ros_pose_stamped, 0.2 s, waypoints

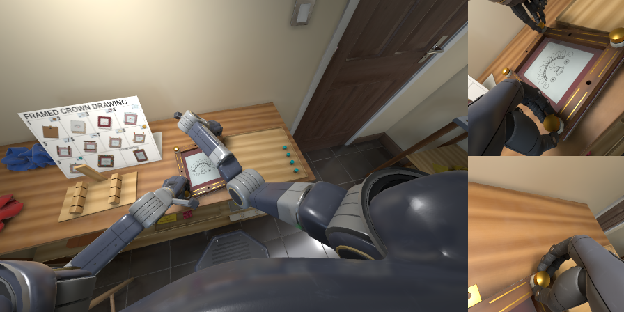R 615 -21 856, 1 1 -100, 70 -71 0, 19, tips 16 29 124, 24 64 125, 6 63 125, -10 42 56, -22 42 51. L 353 129 855, 0 0 -100, -97 24 0, 22, tips 15 -27 125, 23 -66 126, 6 -60 126, -10 -40 66, -21 -39 60. Base. Head -13 57. Camera 102 -15 1467, 52 -12 -84, -22 -97 0
right_pose: {position: {x: 0.6155, y: -0.0206, z: 0.8560}, orientation: {x: -0.925, y: -0.379, z: -0.005, w: 0.004}}
right_gripper: {position: 0.0190}
right_thumb: {thumb_x: 0.0163, thumb_y: 0.0295, thumb_z: 0.1245}
right_index: {index_x: 0.0239, index_y: 0.0635, index_z: 0.1251}
right_middle: {middle_x: 0.0063, middle_y: 0.0633, middle_z: 0.1248}
right_ring: {ring_x: -0.0102, ring_y: 0.0423, ring_z: 0.0563}
right_little: {little_x: -0.0218, little_y: 0.0417, little_z: 0.0509}
left_pose: {position: {x: 0.3531, y: 0.1289, z: 0.8551}, orientation: {x: 0.615, y: -0.788, z: 0.002, w: 0.001}}
left_gripper: {position: 0.0215}
left_thumb: {thumb_x: 0.0145, thumb_y: -0.0266, thumb_z: 0.1246}
left_index: {index_x: 0.0232, index_y: -0.0665, index_z: 0.1257}
left_middle: {middle_x: 0.0064, middle_y: -0.0597, middle_z: 0.1257}
left_ring: {ring_x: -0.0099, ring_y: -0.0400, ring_z: 0.0661}
left_little: {little_x: -0.0210, little_y: -0.0386, little_z: 0.0595}
base: {forward: 0.0000, left: 0.0000, turn_left: 0.000}
head: {pan: -0.227, tilt: 1.000}

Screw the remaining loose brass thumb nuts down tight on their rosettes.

right_pose: {position: {x: 0.6140, y: -0.0202, z: 0.8574}, orientation: {x: -0.831, y: -0.556, z: -0.001, w: 0.001}}
right_gripper: {position: 0.0238}
right_thumb: {thumb_x: 0.0153, thumb_y: 0.0265, thumb_z: 0.1245}
right_index: {index_x: 0.0239, index_y: 0.0665, index_z: 0.1251}
right_middle: {middle_x: 0.0063, middle_y: 0.0673, middle_z: 0.1248}
right_ring: {ring_x: -0.0103, ring_y: 0.0410, ring_z: 0.0562}
right_little: {little_x: -0.0214, little_y: 0.0417, little_z: 0.0508}
left_pose: {position: {x: 0.3505, y: 0.1286, z: 0.8536}, orientation: {x: 0.442, y: -0.897, z: 0.002, w: 0.002}}
left_gripper: {position: 0.0137}
left_thumb: {thumb_x: 0.0155, thumb_y: -0.0346, thumb_z: 0.1226}
left_index: {index_x: 0.0232, index_y: -0.0625, index_z: 0.1247}
left_middle: {middle_x: 0.0064, middle_y: -0.0587, middle_z: 0.1237}
left_ring: {ring_x: -0.0099, ring_y: -0.0400, ring_z: 0.0651}
left_little: {little_x: -0.0210, little_y: -0.0396, little_z: 0.0585}
base: {forward: 0.0000, left: -0.0001, turn_left: 0.000}
head: {pan: -0.225, tilt: 0.999}
